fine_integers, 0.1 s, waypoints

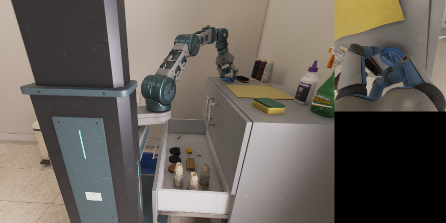R 516 -566 533, 19 -38 -91, 89 45 0, 77, tips 0 -47 157, -13 0 122, 0 49 158, 23 0 95. Camera -556 -229 715, 92 4 -38, 5 -100 1
51585,-56614,53262,14389,23480,-3184,7722,0,-4735,15714,-1336,0,12196,0,4888,15813,2338,0,9512

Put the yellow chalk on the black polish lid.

51636,-56579,53277,14394,23474,-3188,8003,0,-4766,15729,-1756,0,11519,0,5190,15728,2353,0,9924
